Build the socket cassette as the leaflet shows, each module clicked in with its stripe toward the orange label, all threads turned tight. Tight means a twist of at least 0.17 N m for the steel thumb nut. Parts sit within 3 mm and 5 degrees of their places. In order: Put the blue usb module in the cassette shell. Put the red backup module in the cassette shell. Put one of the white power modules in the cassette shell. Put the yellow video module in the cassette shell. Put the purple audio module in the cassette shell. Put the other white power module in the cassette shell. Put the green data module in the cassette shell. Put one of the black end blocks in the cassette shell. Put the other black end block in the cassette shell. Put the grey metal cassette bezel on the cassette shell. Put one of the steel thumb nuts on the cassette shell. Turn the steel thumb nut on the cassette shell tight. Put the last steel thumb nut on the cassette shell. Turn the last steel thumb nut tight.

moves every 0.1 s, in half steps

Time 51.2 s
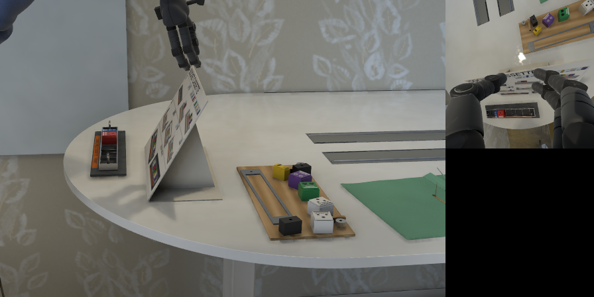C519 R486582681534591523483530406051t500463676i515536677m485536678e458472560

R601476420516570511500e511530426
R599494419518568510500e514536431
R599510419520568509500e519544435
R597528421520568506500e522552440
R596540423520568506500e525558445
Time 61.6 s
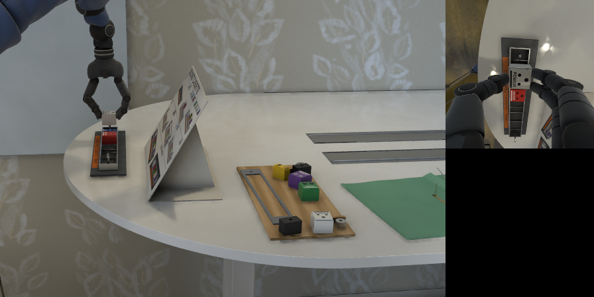C519 R414644758504600501599496513039t500469676i515530678m485530678e444502668

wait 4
R498498497
hold
hold
hold
R499502498
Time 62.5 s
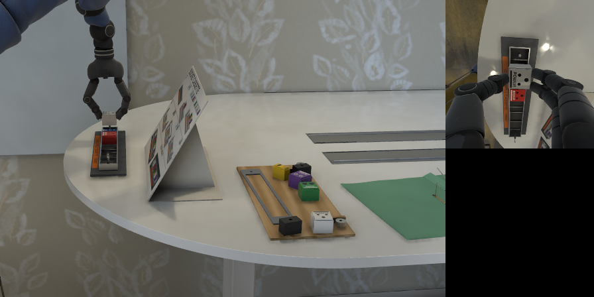C519 R414644757504600501599496513039t500469676i515530678m485530678e444502668

R498506497
R496516498
R496526498
R497532499
R497532499502500499500
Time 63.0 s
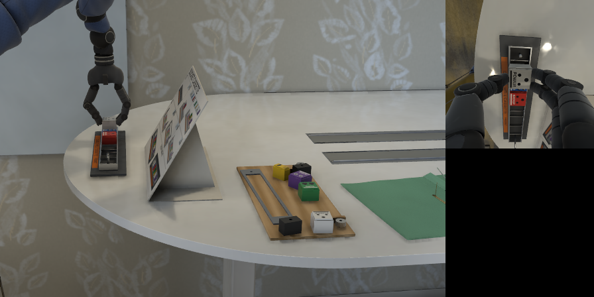C519 R414650757504600501599496513039t500469676i515530678m485530678e445505669

R497524499
R499516498
R499514498
R499512498
R498516497
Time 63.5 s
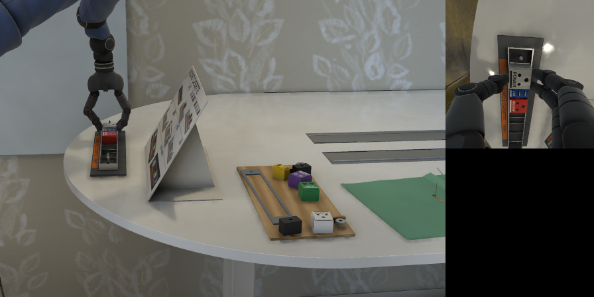C519 R414655757505600502599495513039t500469676i515530678m485530678e446508671

R498516497
hold
hold
hold
R498502497t500520494i500483495m500484496
R498498497t500507499i500494499m500494499
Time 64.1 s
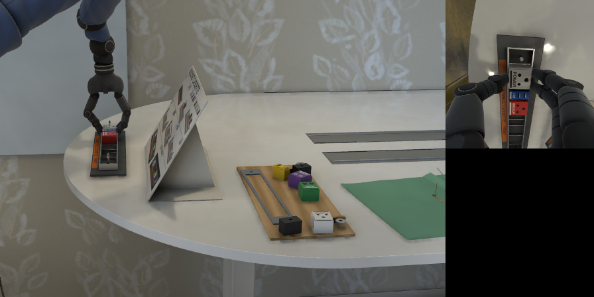C519 R414656757505600502599495513039t500469676i515530678m485530678e446509671

R498494497t500499500i500501500m500501500
R498486497t500498500i500502500m500502500
R500462496t500497500i500503500m500503500
R503436493503502498500i500503500m500503500
R522410482511508496500t500498500
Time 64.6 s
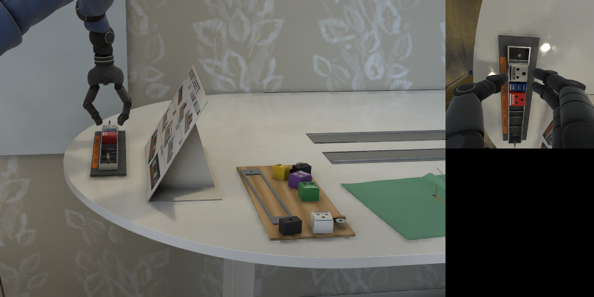C519 R415647757506600504599494512047t500465676i515534678m485534678e446504668

R541396471522516494500t500498500i500502500m500502500
R559394458534526491500t500498500
R569400451543536490500i500501500e555442366
R573406447544542492500t500499500
R577406446541548494500
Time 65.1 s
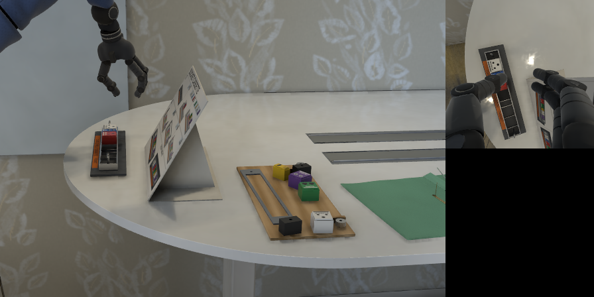C519 R433620745520592533597487478050t500463676i515536678m485536678e457487637

R583406448531550500500
R584408449520550506500
R588410449513550511500e513472398
R590416448507550512500
R593418446507550512500
